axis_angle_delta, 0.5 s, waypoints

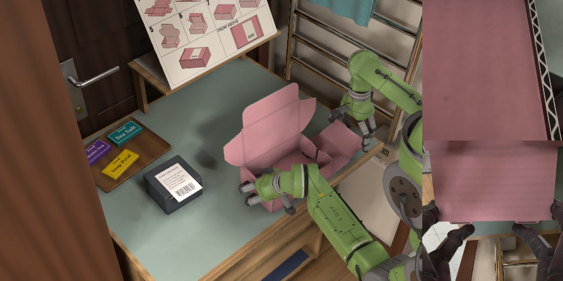R 501 -206 43, -1 -5 -100, 100 -6 0, 116, tips 18 -67 146, 18 66 146, -18 33 148, -18 -32 148. L 551 143 20, 70 1 -72, -1 100 1, 6, tips 19 17 127, 18 -5 127, -18 -6 127, -18 15 130. Base. Camera -138 783 1140, 57 -42 -71, -62 -78 -4

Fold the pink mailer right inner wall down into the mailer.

right position: 0.3 4.7 5.8; rotation: 1.00 -0.09 0.02 6.9; gripper: 10.3; thumb: 0.0 0.4 0.2; index: 0.0 -0.9 0.2; middle: 0.0 2.2 0.0; ring: 0.0 -2.2 0.0
left position: -0.1 -0.1 -0.4; rotation: 0.98 -0.17 -0.06 2.8; gripper: 0.0; thumb: 0.0 -0.4 -0.2; index: 0.0 0.9 -0.6; middle: 0.0 1.0 -0.6; ring: 0.0 -1.7 -1.0
base: 0.0 0.0 0.0
